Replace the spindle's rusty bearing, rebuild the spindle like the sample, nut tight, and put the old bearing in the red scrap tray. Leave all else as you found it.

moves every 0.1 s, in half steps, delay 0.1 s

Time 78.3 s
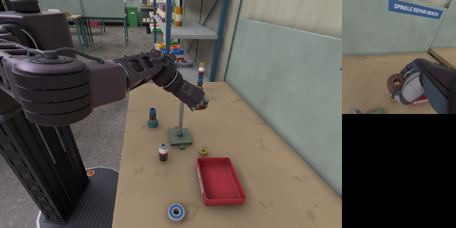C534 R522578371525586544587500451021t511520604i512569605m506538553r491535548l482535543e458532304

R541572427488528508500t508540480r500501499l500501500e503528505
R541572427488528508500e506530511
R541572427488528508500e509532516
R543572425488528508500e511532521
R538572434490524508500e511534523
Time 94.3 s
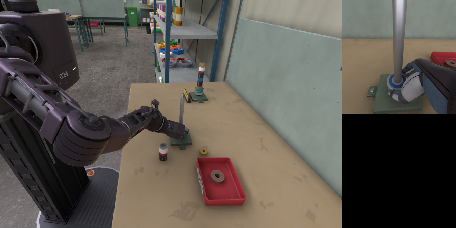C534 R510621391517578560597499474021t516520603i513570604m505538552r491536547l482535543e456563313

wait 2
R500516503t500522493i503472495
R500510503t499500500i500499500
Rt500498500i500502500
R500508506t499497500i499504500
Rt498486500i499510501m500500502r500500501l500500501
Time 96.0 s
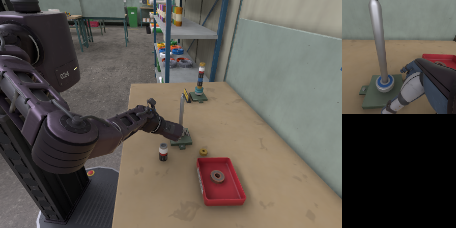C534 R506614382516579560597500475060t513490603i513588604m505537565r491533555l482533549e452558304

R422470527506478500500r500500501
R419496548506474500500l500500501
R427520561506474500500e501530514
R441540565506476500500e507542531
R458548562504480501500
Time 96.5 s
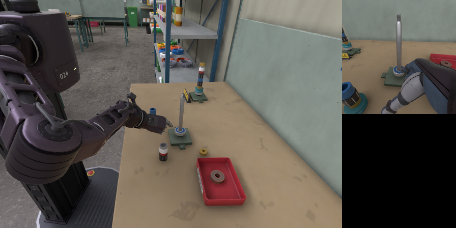C534 R488610389505576565600500493060t513490603i513588604m505536563r491533556l482533550e448558300

R474542547503486500500
R483526531503492500500
R492512515
hold
hold
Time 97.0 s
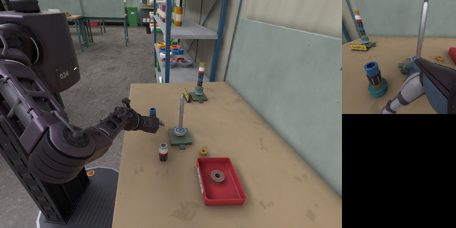C534 R481619399498574567600500504060t513490603i513588604m505536563r491533556l482533550e449566306

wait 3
Ri501502500m500500503
Ri504502500m499505519
Ri506501500m499519535
Ri506501500m501546537
Ri502499501m503544525
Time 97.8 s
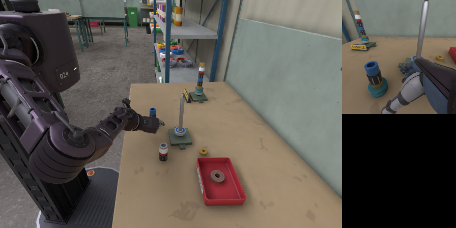C534 R481619399498574567600500504062t513490603i517590604m504539581r491533556l482533550e449566306

Ri501499500m500534508
Rm500517500
hold
R499500504t500505501i501496500m500495500
R498504511t500510501i501497500m500495500
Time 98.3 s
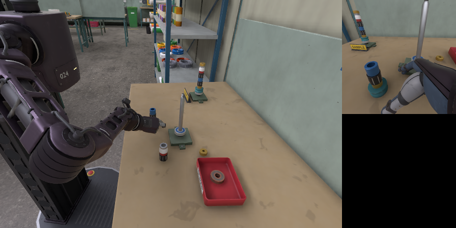C534 R481619399498574567600500504080t513490603i519586605m505588605r491533556l482533550e449566306

R500510521t500508501i500498500m500495500
R499520537t500506500i500502499m500495500
R497526548499500501500t500503500i500498498m500495500e518524546
R497524548t500504500i500505498m500498500r500500499
R499520540t500505500i500504498m500496500
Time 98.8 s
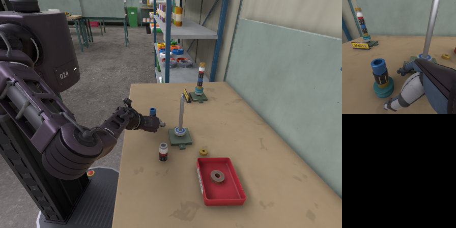C534 R481622406497574567600500504067t513500604i520580607m505580605r491533556l482533550e451570312

R497516530t500505500i500499499m500495500
R498510523499500499500t500505500
R498506514t500505500m500495500
R499502507t500505500i500495500m500495500
Rt500504500i500495500m500495500
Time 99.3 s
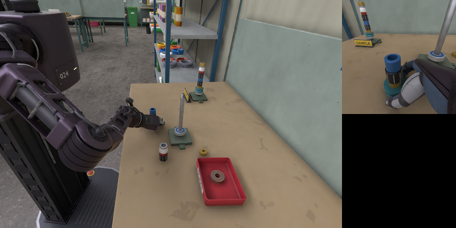C534 R481626413498575567600500504057t513506605i519578605m506574605r491533555l482533550e453574318

Rt500504500i500495500m500495500
Rt500504500i500495500m499495500
Rt500504500i500495500m499495500
Rt500499500i500495500m499495500
Ri500495500m500495500
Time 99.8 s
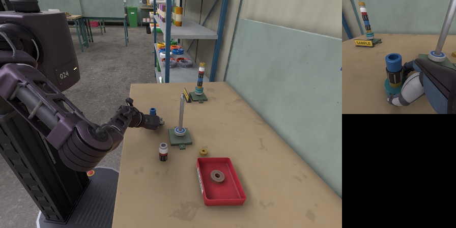C534 R480626413498575567600500504046t513511605i519570605m506569605r491533555l482533550e453574319

Ri500495500m499500500
Ri500495500
Rt500504500i500499500m499498500
Rt500512499i500497499m500494499r500501499l500500498
Rt501519497i500494499m500491498r500500497
Rt501519497i499491499m499491498l501500498
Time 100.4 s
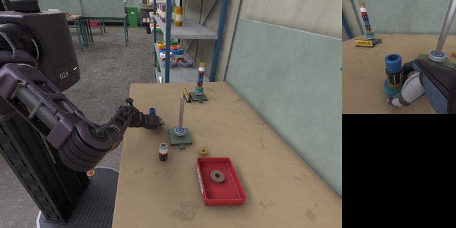C534 R480626413498575567600500504043t513511605i520566605m506567605r491534555l482533550e453574319

Ri499490499m499490498r500500498l501501498
Rt501518497i499489499r500500498
Rr500500498l500500498
R499494501r500500498l500500498
R499484501
R500462500r500500498l500500498e514476494
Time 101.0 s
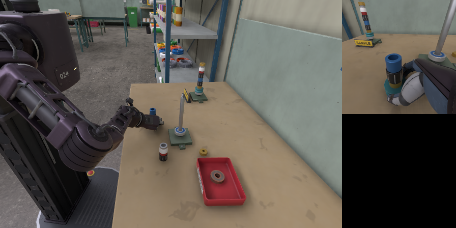C534 R480626413498575567600500504041t513512604i520566606m505566605r492534551l482534546e453574318

R500440494t502516498i499492499m500492499r500501498l500501498e518460486
R501418484500502500500t501514498i500493499m500493499e519446476
R503406470500506500500t502516497i500492498m500492498r500501499e512438465
R508402461500508500500t502518497i500491499m500491498r500501499l500501499e508432459
R515404460500508500500t502519497e505426459
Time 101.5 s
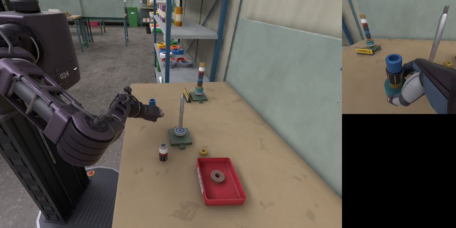C534 R481610409499575567600500502041t512512605i520565605m505566605r492534548l482535544e456564314

R523404459500510500500i499491499r500501499l500500499e502424462
R532406461500512500500e500424467
R539410463500512500500e496426469
R546410464500512500500e493428475
R551414465500514500500e492432479
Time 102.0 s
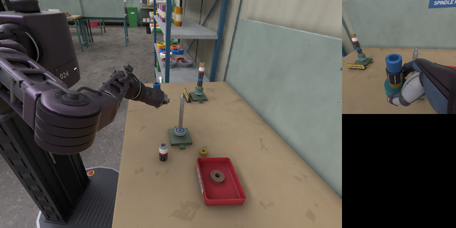C534 R488587399505574567600500492041t512512605i520565606m506566605r492536547l481535543e457545305

R555414466500516500500e493430483
R559426473500516500500
R567442479499516499500
R563470490499514499500
R555494501500510500500
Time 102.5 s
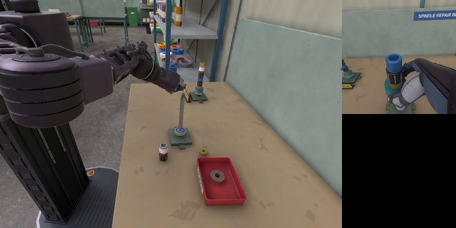C534 R502568390513574565598500480041t512512605i520565606m506566605r492536547l481535542e455530302

R537514507500506500500
R519522506e509512511
R504518504e505508507
R499510504e501506501
Re500504500
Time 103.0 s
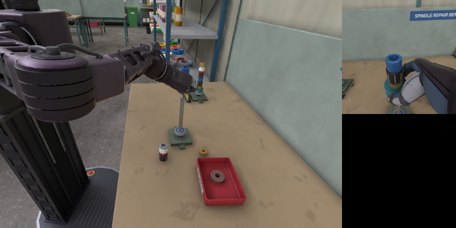C534 R511570391516575564597500475041t512512605i520565606m506566605r492536547l481535542e458531305

R499498501
hold
hold
hold
R497504500499502499500
R496510502497502497500t503519496i499490498r500501500
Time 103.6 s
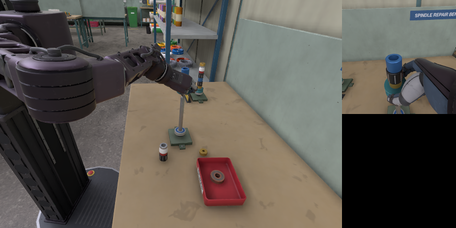C534 R511570391517575564597500475041t512512605i520565606m506566605r492536547l481535542e458532305

R496518502
R497522503
R499524501
R499520501
hold
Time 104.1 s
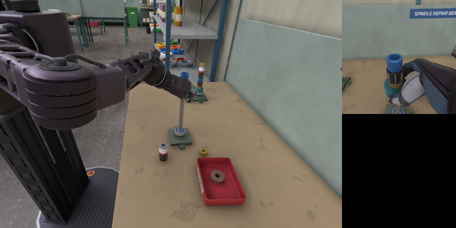C534 R511575391518575563597499474041t513512604i519565605m506566605r492536547l481535542e458535306

R497502503
R497498503
hold
hold
R499508501
R499516501
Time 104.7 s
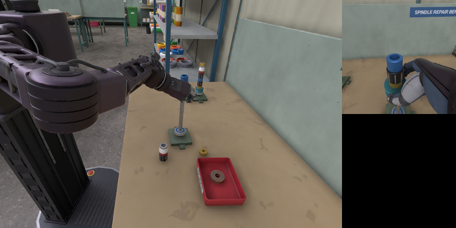C534 R511577391518575563597499474041t513512604i519565605m506566605r492536547l481535542e458536306

R499524501e500508500
R499528501
R499538501
R497548503
R497556503
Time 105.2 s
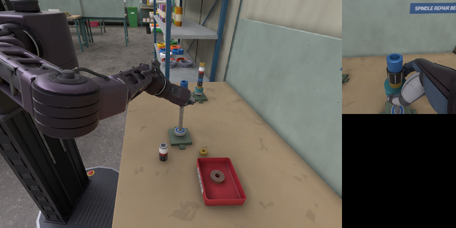C534 R511583391518575563597499474041t514512604i519565605m506565605r492536547l481535542e458540306

R499562501t501519497
R499564501e496540507
R499564501
R497564500
R497564500
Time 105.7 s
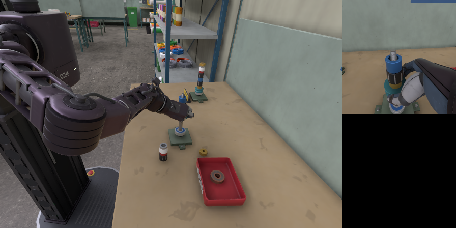C534 R511599391518575563597499474041t513512604i519565605m506565605r492536547l481535542e457551308

R499558501
R497550503e496526510
R497536503e498518509
R499524501t501515498i500493499m500493498
R499512501t500505500i500498500m500498500
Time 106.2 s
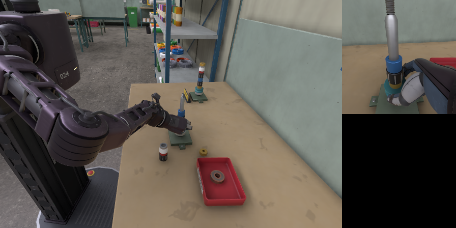C534 R511613391518575563597499474041t513512604i519565605m506565605r492536547l481535542e456560310

Rt500499500i500501500m500501500
Rt500497500i500503500m500503500
Rt500495500i500505500m500505500
Rt500490500i500511500m500511500r500498502l500499503
Rt500493500i500509500m500509500r500499502
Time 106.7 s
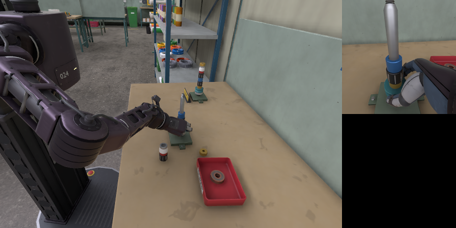C534 R511615391518575563597499474047t513508605i520568605m506568605r492536547l481535542e455561311

Ri500505500r500498505l501498505
Rm500501500r500499503l501499502
Rl501498503
Rr500500502
Rt500501500
Rl500500501
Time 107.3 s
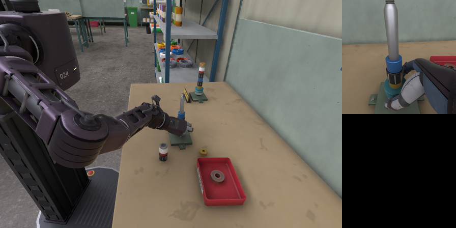C534 R511615391518575563597499474062t513501605i520576605m506577606r492534553l482532548e455561310

Rr500500502
R498496496t500497500i500503500m499503500
R494490486l500501501
R490478469r500500501
R485466451
R480458439t500505500i500496500m500496500
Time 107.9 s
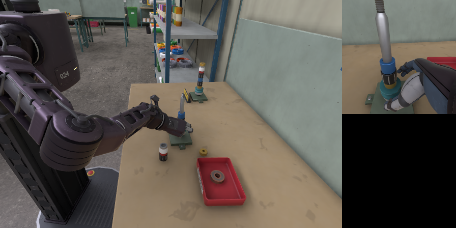C534 R510612386518575563597499474068t513499605i520579605m505579606r492534555l482533550e454560307

R474458439500504500500t500505500e466460445
R465468437500508500500i500496500m500495500
R454486429500514500500t500505500i500496500m500495500
R443504419501516501500t500505500i500496500m500495500
R439516413501518501500i500496500
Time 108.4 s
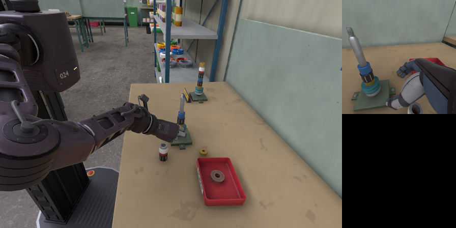C534 R502605369523575562594499467056t513505605i520574605m505573606r492534555l482533550e443553293

R439530415501518501500t500504500i500498500m500498499e418500451
R445538424500518500500t500501500i500498500
R454544437500514500500t500506500i500497500m500496499
R469542459500510500500t500499500i500499500m501500500
R489540488t500499500
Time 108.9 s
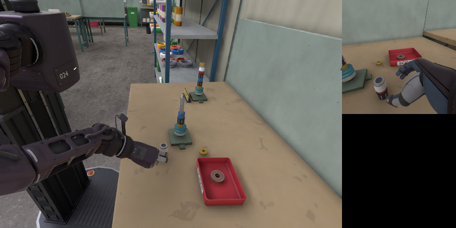C534 R488613349531575559589500454046t513511605i520569605m505569605r492534555l482533550e424554282

R508540518500502500500
R517534534500502500500
R517524534
R511512523
hold
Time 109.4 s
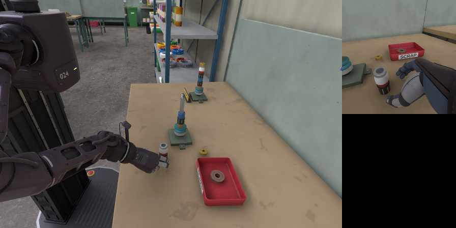C534 R491621354532574559588500452049t513509605i520570605m506570605r492534555l482533550e426561285

R500500506
hold
hold
R503504508t500501500
R507508517t500506500i500497500m499497500r500500499l500500499
R511512523t500501500i501500500m499500500r499500500l501500500e522510517
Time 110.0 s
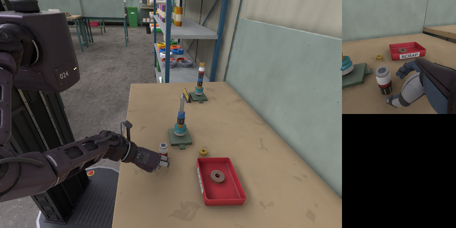C534 R491622355532574559588500452049t513509605i520570605m506570605r492534555l482533550e428562287

R513514525t500505500i500497500m500497500
R513512525t500504500i500495500m500496500r500500501l500500501
R510510519
R505504512t500504500i500495500m500495500
Rt500504500i500495500m500495500
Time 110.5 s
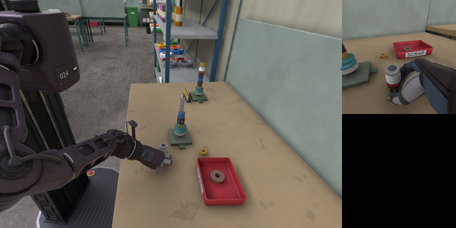C534 R494625360532574559588500452038t513515605i520565606m505566605r492534556l482533550e432565291

Rt500504500i500494500
Rt500504500i500494500m500496500
Rt500504500i500494500m500496500
Rt500505500i500499500m500496501
Rt500500499m500496500
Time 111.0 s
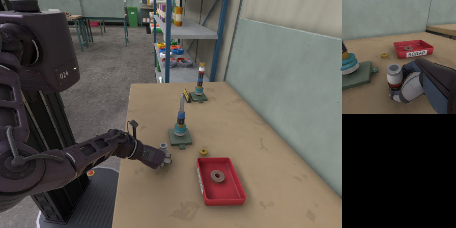C534 R494625361532574559588500452027t513519605i520558606m505559605r492534556l482533550e433565291

Rt500503499i500497499m500499500
Rt500507499i499493499m500498499r500500499l501500499
Rt501513497i499492498m500496498r500500497l501500498
Rt501515497m500495498
R499494501l501500498
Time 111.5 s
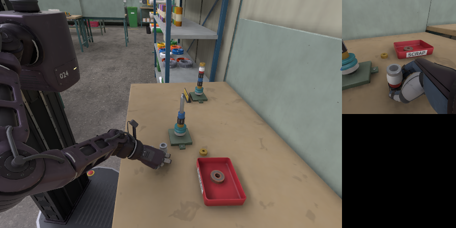C534 R494625361532574559588500452024t513520605i520556606m505557605r492534554l482533549e433565291

R499482501i499492498r500500498l500500498
R502458504m500495498r500500498
R503430508500498500500r500500498l500500498e509462487
R506408514500496500500e516448485
R511396523500494500500r500500498l500501498e522444490
